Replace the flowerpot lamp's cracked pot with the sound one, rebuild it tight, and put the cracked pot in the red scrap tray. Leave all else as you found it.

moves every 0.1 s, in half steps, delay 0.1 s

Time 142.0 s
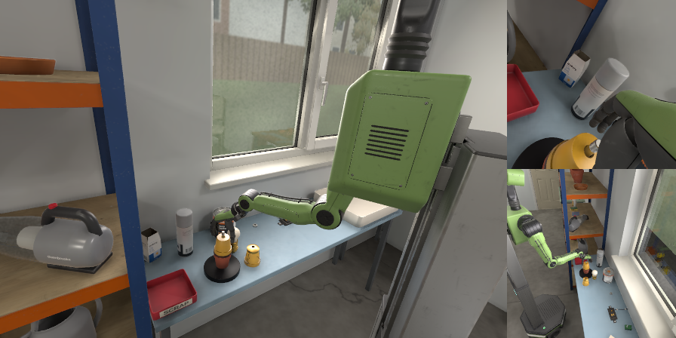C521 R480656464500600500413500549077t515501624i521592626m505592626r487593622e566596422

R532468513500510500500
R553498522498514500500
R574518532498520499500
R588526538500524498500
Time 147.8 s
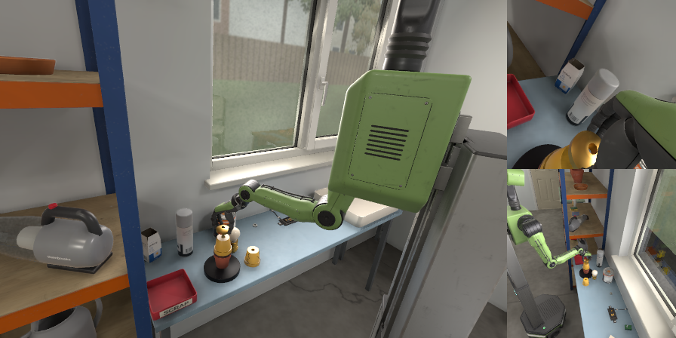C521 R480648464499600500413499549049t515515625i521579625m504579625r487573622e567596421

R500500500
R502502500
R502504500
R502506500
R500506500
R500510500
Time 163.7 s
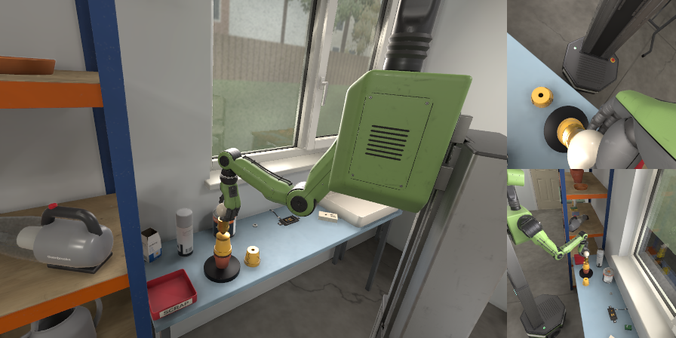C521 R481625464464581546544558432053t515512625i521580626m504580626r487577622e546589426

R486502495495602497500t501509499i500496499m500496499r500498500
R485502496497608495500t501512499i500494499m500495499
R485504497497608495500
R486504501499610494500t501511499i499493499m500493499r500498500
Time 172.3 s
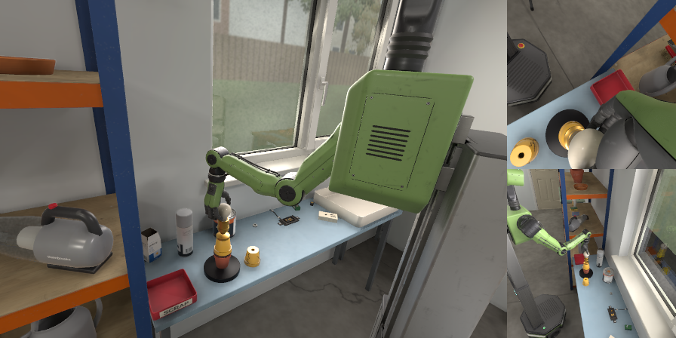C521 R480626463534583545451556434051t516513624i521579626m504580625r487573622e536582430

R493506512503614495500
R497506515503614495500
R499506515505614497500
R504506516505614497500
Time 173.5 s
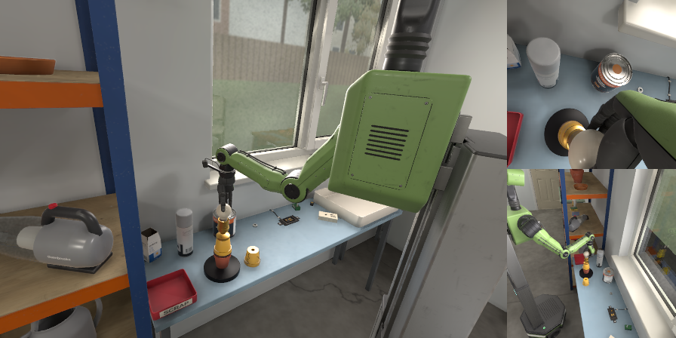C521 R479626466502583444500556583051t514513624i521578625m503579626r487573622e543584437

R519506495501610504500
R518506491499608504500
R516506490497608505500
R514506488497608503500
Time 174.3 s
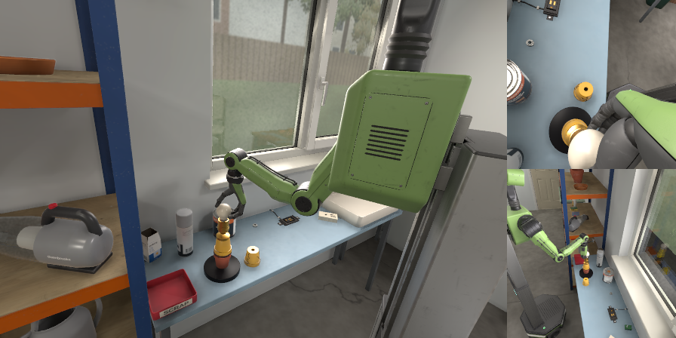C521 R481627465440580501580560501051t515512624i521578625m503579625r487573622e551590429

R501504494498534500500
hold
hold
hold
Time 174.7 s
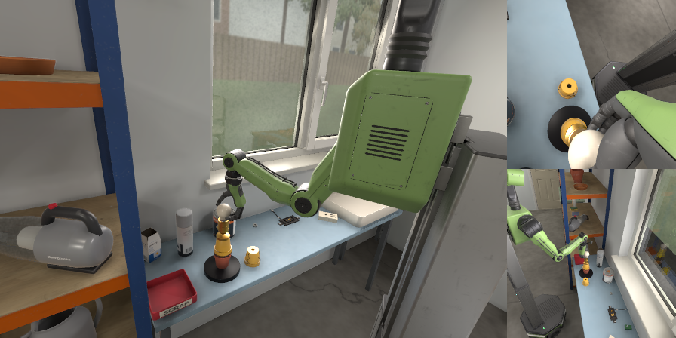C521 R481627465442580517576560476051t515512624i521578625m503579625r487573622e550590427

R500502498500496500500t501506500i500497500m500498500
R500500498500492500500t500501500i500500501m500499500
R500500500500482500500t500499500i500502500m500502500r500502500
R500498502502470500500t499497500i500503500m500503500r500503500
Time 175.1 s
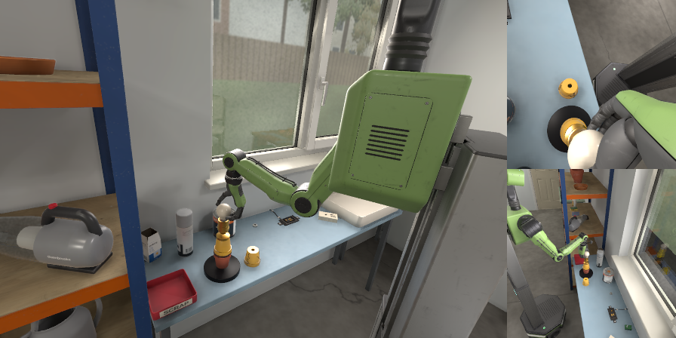C521 R481627465442580515577560479053t516511625i521579626m503579626r487573622e550590427

R501498504504450499500t499496500i500504500m500504500r500505500
R499498506503428497500t499496500i500505500m500505500r500509500
R498498509505410497500t500499500r500510500
R495498512505398495500
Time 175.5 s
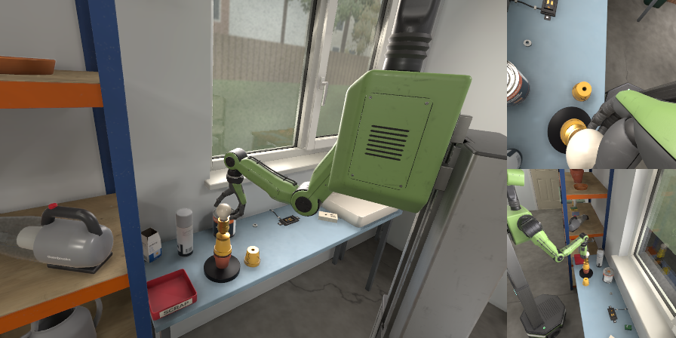C521 R481626465441581491579559514061t515507625i521584626m503584625r487580622e551590429

R492498510503394495500m501501500
R490498509502392493500
R489500507501392494500t500501500
R487498505499392494500
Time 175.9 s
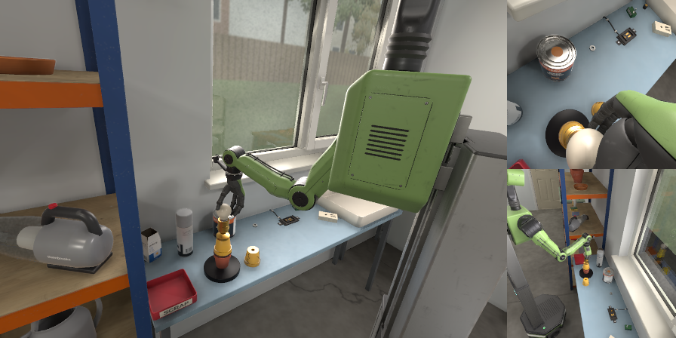C521 R481626466467583455548556567062t515508625i521585625m504585625r487585622e549588434

R488500501497390495500
R487500499497390497500
R487500497495390497500
R488500495496388499500
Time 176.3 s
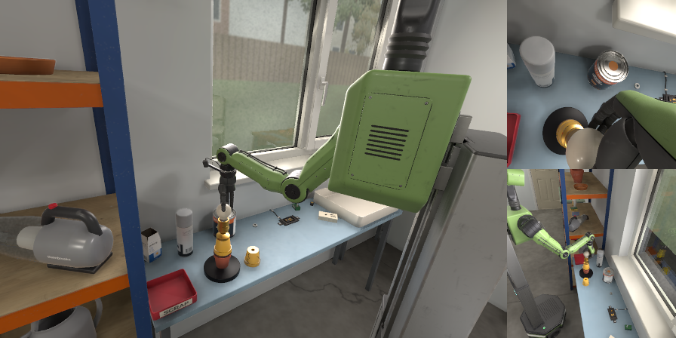C521 R480626466512582444488557581062t515508625i521585625m504585625r487585622e543584438

R489500490496388499500
R491500490494388499500
R493500489494386499500
R497500486494386501500
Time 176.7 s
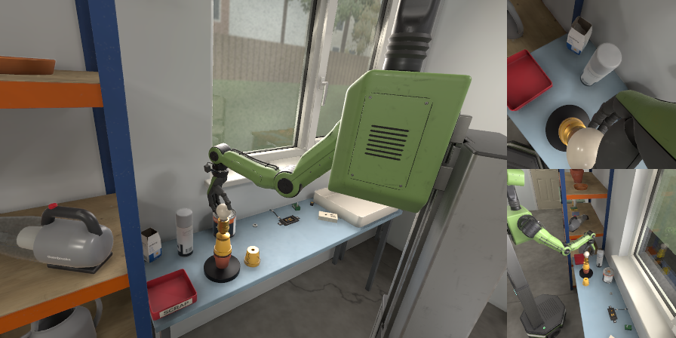C521 R479626465551580469434560545062t515508625i521585625m504585625r487585622e536580438

R499500486495386503500
R501500485497386505500
R505500486497386505500
R509500487497386505500
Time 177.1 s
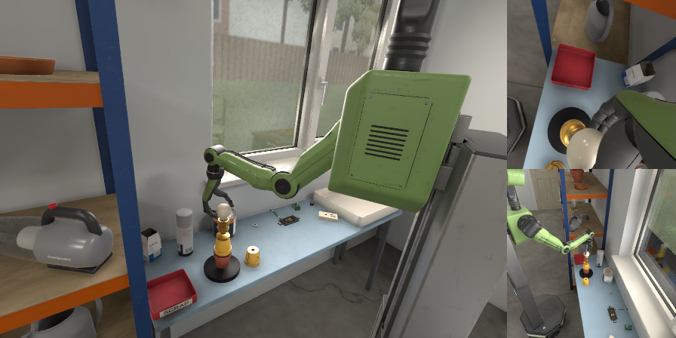C521 R479626464557581514422559478062t515508625i521585625m504585625r487585622e534579435

R510498489497386505500
R511500493499386504500
R512500497499390506500
R514500497501390506500
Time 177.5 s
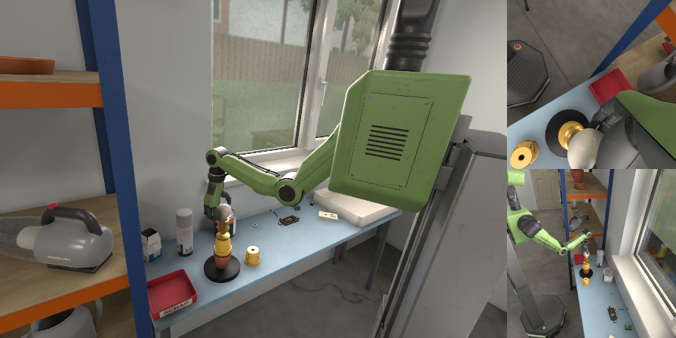C521 R480626463526583550462556426062t515508625i521585625m504585625r487585622e537582430

R515500501501390506500
R513500503503390505500
R512500507505392505500
R511502510505396503500
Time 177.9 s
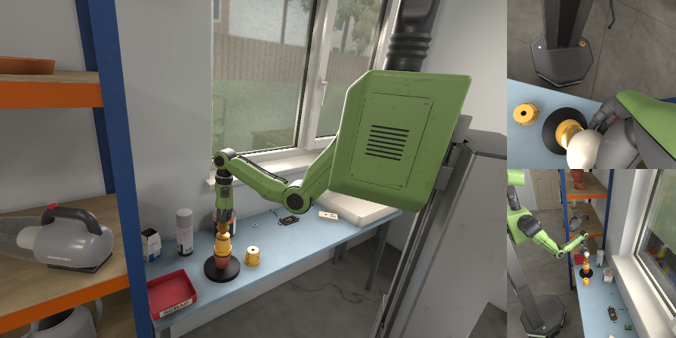C521 R481626463478582553524557421062t515508625i521585625m504585625r487585622e543587426

R509502510504414501500
R504500507504438501500
R501500506502466501500
hold
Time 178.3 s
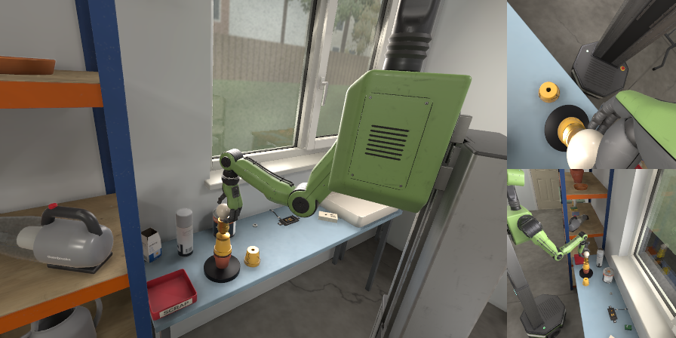C521 R481626464452580536561560448062t515508625i521585625m504585625r487585622e547589426

hold
hold
R500500500500502500500t500504500i500495500m500495500r500495500
R500500498500506498500
R500500498498516499500t500504500i500495500m500495500
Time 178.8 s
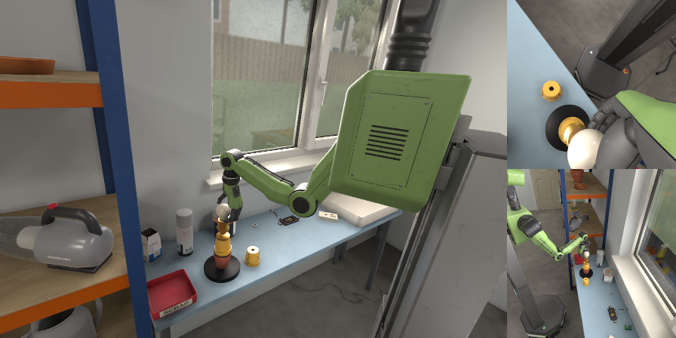C521 R481626464451580535561560449060t515509625i521584625m504585625r487585622e548589426

R497500497498530500500t500499500i500495500m500495500r500495500
R495500495498550499500i500495500m500495500r500495500
R492500494496572499500t500502500i500499500m500499500r500495500
R488500495495590497500t501507499i500498499m500499499
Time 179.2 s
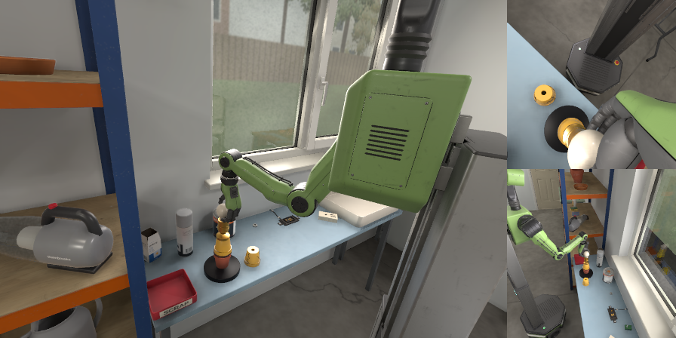C521 R481626464461581543549558435054t515510625i521579626m504579626r487578622e546589426

R486500495495602497500t501511499i499496499m500498499
R485502496497608495500t501511499i499493499m500496499
R485504497497610495500t500510499i499491499m500494499r500498500
R484504502499610494500
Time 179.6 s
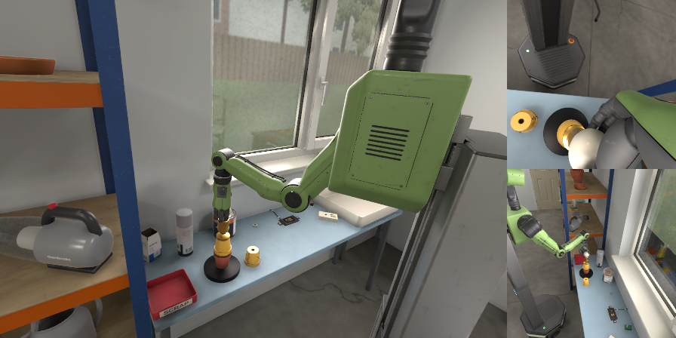C521 R481627464500583556496556417052t515513624i521580625m504580625r487575622e540585427

R484504504501612494500m500494499
R485506508501612494500t499511499
R490506509503612495500
R493506512503614495500
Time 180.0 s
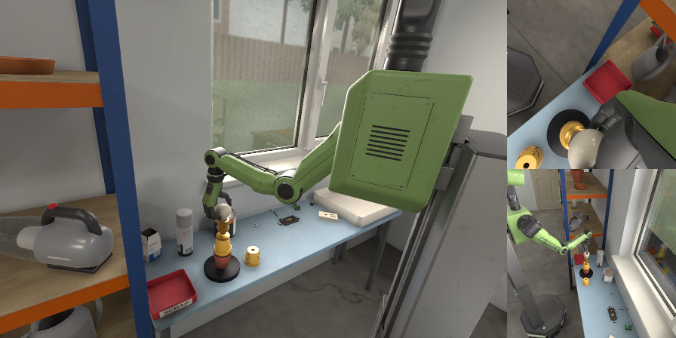C521 R480627464544582537439557445051t516512624i521578625m504579625r488574622e535581432

R495504514503614495500i500494500m500496500
R499504515505614497500
R504504516505616497500
R508504515506614499500
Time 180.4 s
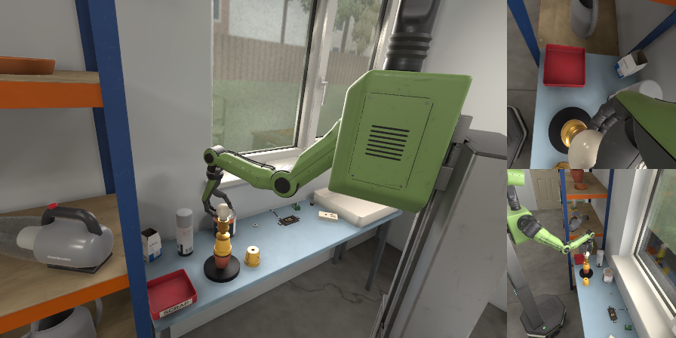C521 R479627464560580493420560508051t515512624i522577625m504579625r488573622e534578436

R510504514506614499500
R513502513506614499500
R517502510504612501500
R518502506504612501500
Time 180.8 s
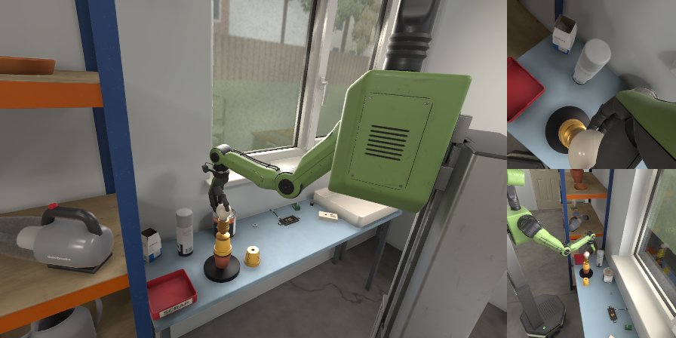C521 R479627465536581454454558567051t515512624i522578625m504579625r488573622e538581438

R519502504504612501500
R519502502503610503500
R520504497503610503500
R519504495501608504500
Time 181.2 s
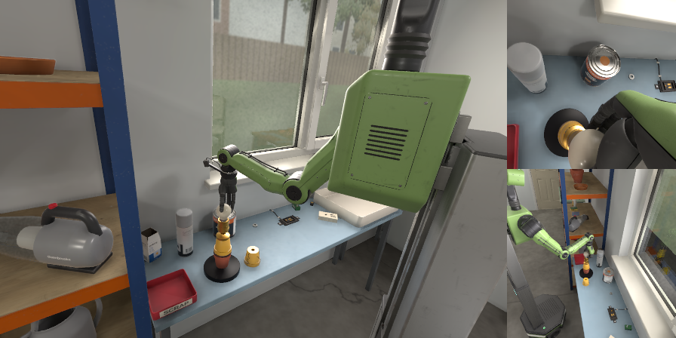C521 R479627466490583445516556581051t515512624i522578626m504579626r488573622e545585437

R518504491499608504500
R516504490499608504500
R514504488497608505500
R509504486495608503500
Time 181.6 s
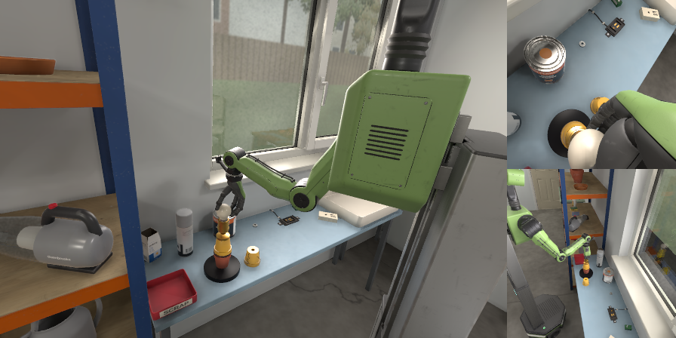C521 R480627466451582470567558547051t515512624i522578626m504579626r488573622e550589432

R507502486495606503500
R503502487495586503500
R500502490496562501500
R500502492498534500500
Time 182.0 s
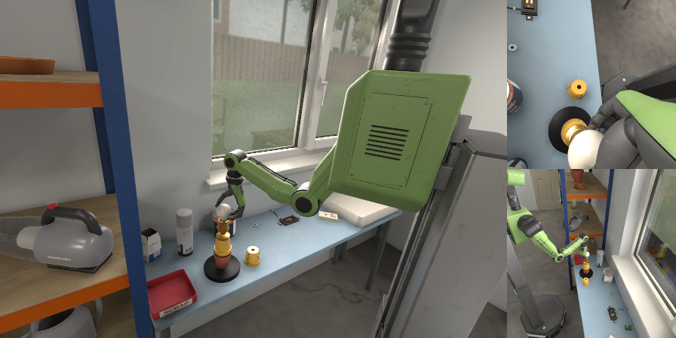C521 R481627465440580508579560489051t515511624i522577625m504578625r488573622e550590428

hold
hold
hold
R500500498500498500500t500507500i499498500m500499500
R500498498500494500500t499500500i500500501m500499500
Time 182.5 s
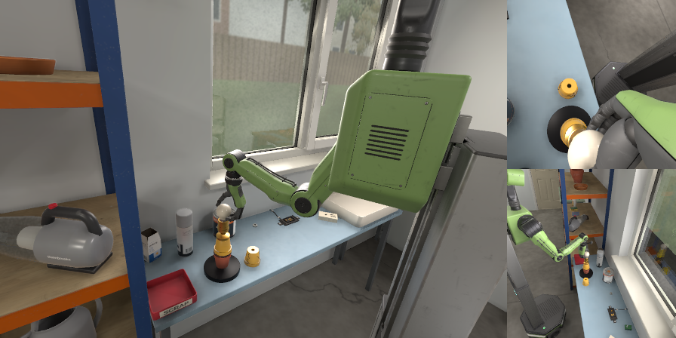C521 R481627465442580517576560476051t515511624i522577625m504578625r488573622e550590427

R500498498500482500500t500499500i500502500m500502500r500502500
R500496500502470500500t500497500i500503500m500503500r500503500
R499496504504448499500t500496500i500504500m500504500r500505500
R500496508504428499500t500496500i500506500m500505500r500509500
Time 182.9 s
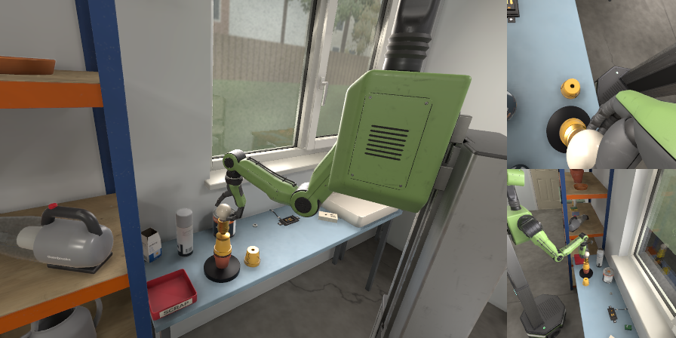C521 R481627465441580510579560486055t515509625i522579626m504580625r487575622e550590428

R497498511505410497500t500499500m500504500r500510500
R495498512503400495500t500501500r500507500
R492498510503394495500t500502500i499501500
R490498509501392496500t500502500
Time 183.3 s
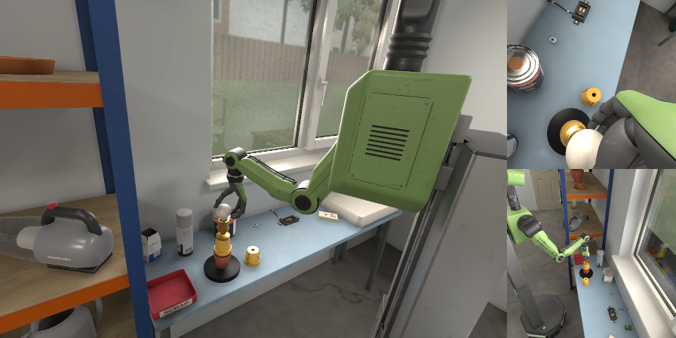C521 R481627465447582476573558536063t515506625i522585626m504585625r487585622e550589432

R489500507501390494500
R487500505499392494500
R488500501497392497500
R487500499497390497500
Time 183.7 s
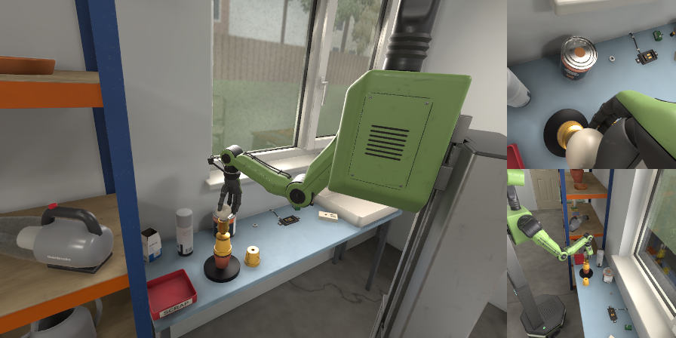C521 R480627466483583447528556578062t515508625i521585626m504585625r487586622e546586436

R487500497495388497500
R486500495495388497500
R489500490496388499500
R493500489494386499500
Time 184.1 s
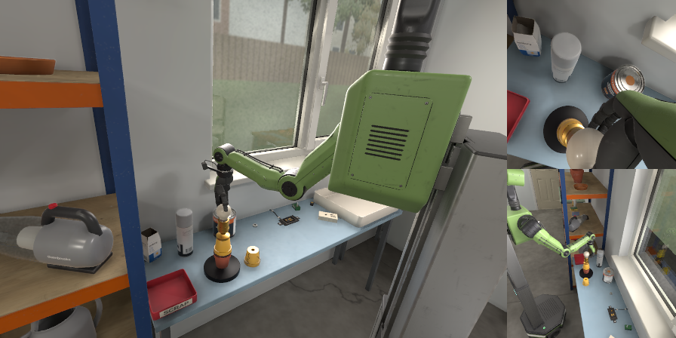C521 R479627466530581450464558573062t515508625i521585626m504585625r487586622e539581439

R495500487494386499500
R495500487494386501500
R499500486495386503500
R501500487495386505500
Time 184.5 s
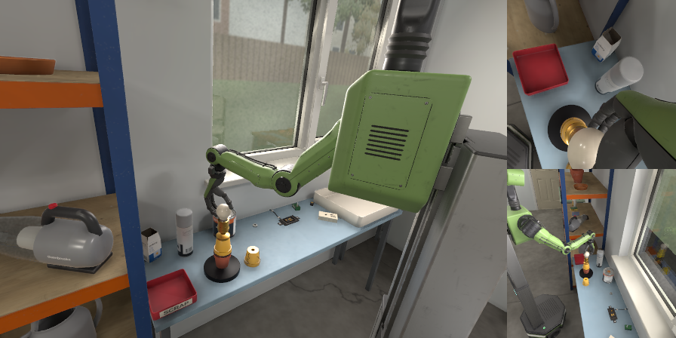C521 R479627465559580485423561520062t515508625i521585626m504585625r487586622e534579437

R505500486497386505500
R507498488497386505500
R510498489497386505500
R511500493499388504500
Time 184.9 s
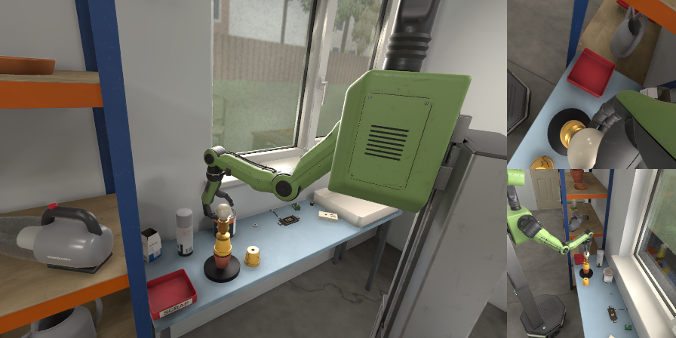C521 R479626464549582530432557454062t515508625i521585626m504585625r487586622e535580432

R513500495499390506500
R514500497501390506500
R515500501501390506500
R514502505503390505500
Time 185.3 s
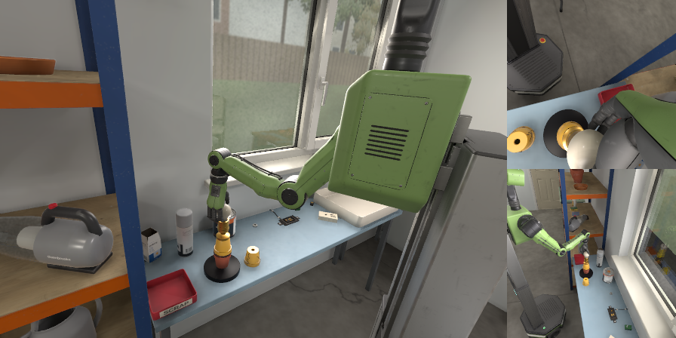C521 R480626463508583555484555418062t515508625i521585626m504585625r487586622e539585427

R512502507505390505500
R511500510505396503500
R506500509504414501500
R504500507504438501500
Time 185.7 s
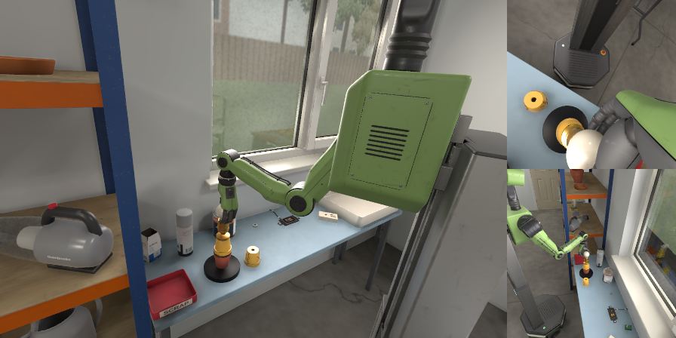C521 R481627464464581546544558432062t515508625i521585626m504585625r487586622e546589425

R503502505502466501500
hold
hold
hold
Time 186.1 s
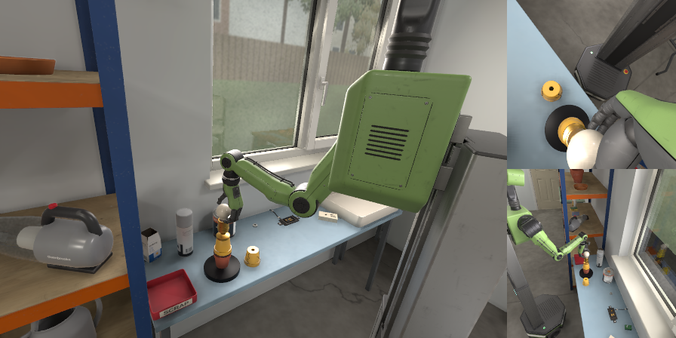C521 R481627464451580534562560449062t515508625i521585626m504585625r487586622e548590426

R498498500500504500500t500505500i500497500m500495500r500495500
R498498500500508498500
R498500499498516499500i500497500m500495500
R497500497498528500500t500504500i500496500m500495500r500495500
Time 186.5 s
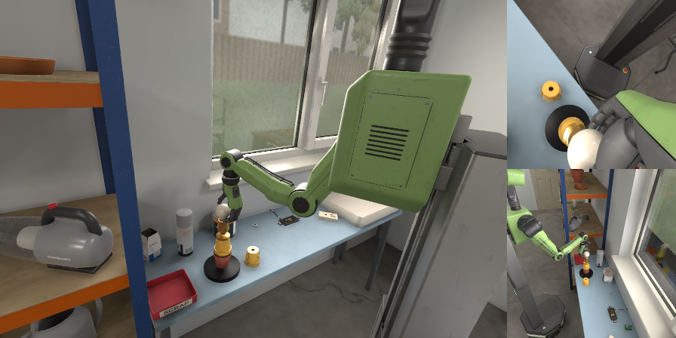C521 R481626464452580536561559447056t515511625i521583626m504582625r487582622e547589426

R495500495498550499500t500499500i500496500m500500499r500495500
R493502496496572499500i500495500r500495500
R490502494495590497500t500502500i500499500m500498500
R486500495495602497500t501507499i500497499m500496500
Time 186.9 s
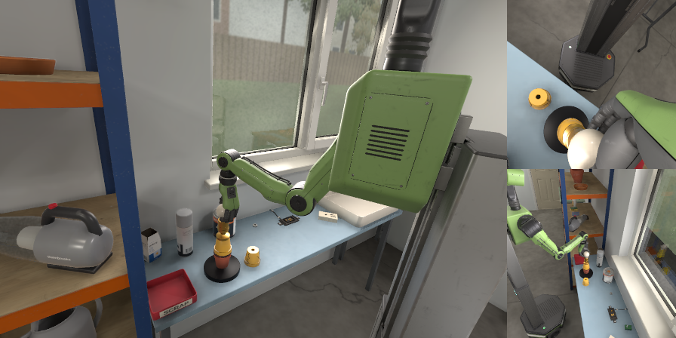C521 R481627464468582548539558429054t515511625i521580626m504581625r487577622e545588426

R485500496497608495500t501511499i500495499m500495500
R483502498497610495500t501511499i499493499m500495499
R484504502499610494500t499511499i499492499m500494499r500498500
R486504503501612494500
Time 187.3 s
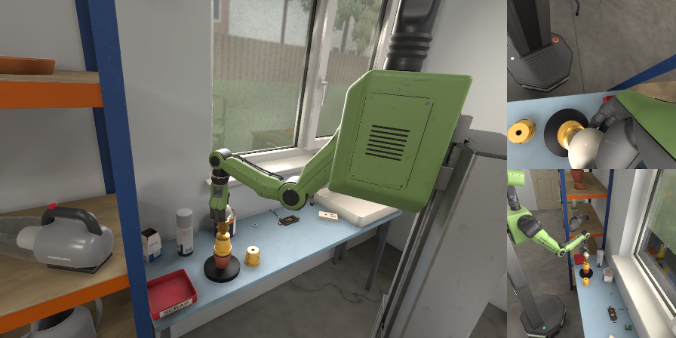C521 R480627464512583554480556419052t516513624i522580625m504580625r487575622e539584428

R487504507501612494500
R488506509503612495500
R491504513503614495500
R495504514503614497500
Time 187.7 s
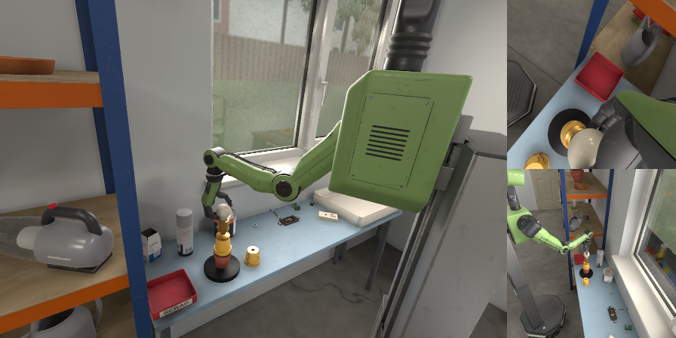C521 R479627464551581527430558459051t516512624i521579625m504579625r488574622e534580433

R497504515505614497500
R502502516505614497500t498513499i500496500
R506502515506614499500
R510502514506614499500
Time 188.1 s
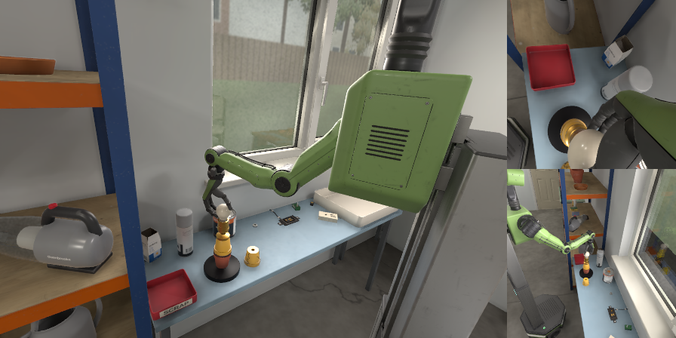C521 R479627464557580482424560525051t516512624i521578625m504579625r488574622e534578437

R512502514506614499500
R515502511504614501500
R516502508504612501500
R518502506505610503500
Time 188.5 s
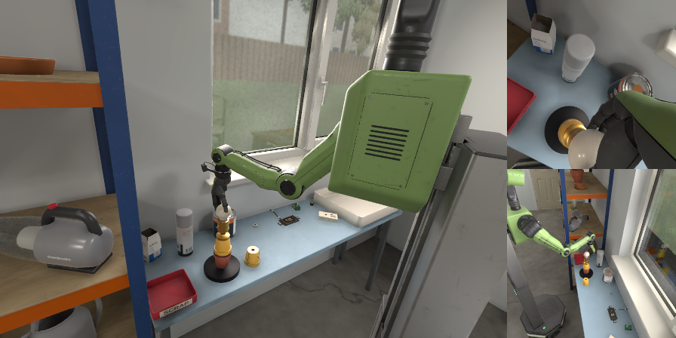C521 R479627465526582448468558575052t515512625i522578625m504579625r488574622e540582438

R519502502503610503500
R518502500503610503500
R517502496501610504500
R517502494499610504500
